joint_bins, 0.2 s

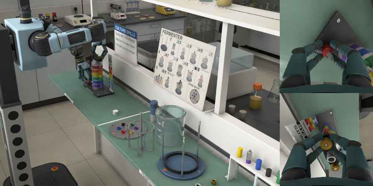R joints 99 11 -96 81 -81 87 85, 480 11 250, 0 0 -100, -96 28 0, 14, tips 18 -15 131, 19 15 131, -19 15 131, -19 -16 131. L joints 81 52 -116 107 -108 41 10, 451 160 42, 19 -29 -94, 59 -73 34, 14, tips 19 15 131, 19 -15 131, -19 -15 131, -19 15 131. Torso joints 758. Base. Camera -371 -1920 925, 47 79 -41, 86 -51 0

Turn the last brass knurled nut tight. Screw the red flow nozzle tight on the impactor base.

125 127 131 127 125 130 41 32 128 128 128 128 128 128 128 128 128 128 128 128 120 130 138 128 125 132 213 33 128 128 128 128 128 128 128 128 128 128 128 128 129 128 128 128
